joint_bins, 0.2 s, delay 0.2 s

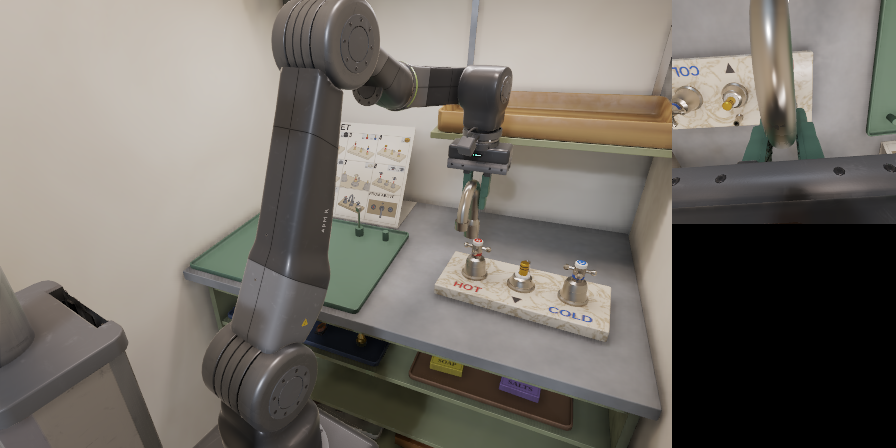R joints 5 31 68 0 80 -11, 583 -106 233, 2 1 -100, -11 99 0, 20. Torso joints 438. Camera -201 -345 609, 70 53 -47, 58 -81 -6

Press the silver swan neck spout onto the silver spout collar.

138 144 113 127 129 119 19 128
